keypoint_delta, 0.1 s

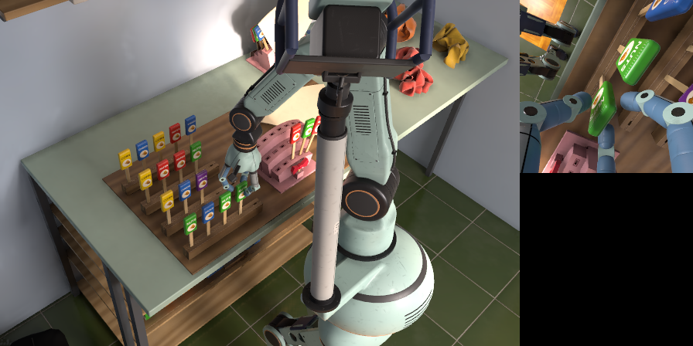R 14 1087 975, -4 100 -3, -68 0 73, 34, tips 0 -25 147, 21 13 147, -21 12 147. Base. Camera 1242, 4 73 69, 100 -6 0

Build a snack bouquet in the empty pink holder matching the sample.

R499500502495500504504500495t500505500i496497500m505497500
